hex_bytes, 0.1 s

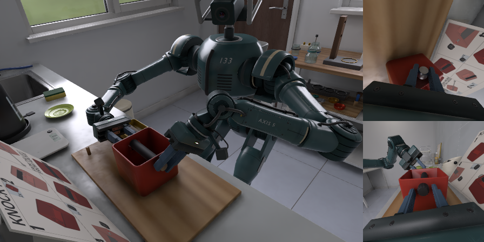R -184 419 577, 69 2 -72, -71 -16 -68, 42. L -73 417 457, -69 70 -18, -54 -66 -52, 26. Base. Camera 512, -4 53 85, 100 7 0

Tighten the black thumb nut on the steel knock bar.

8008008007F98075339E97FF7FE802996806769DF3800800800
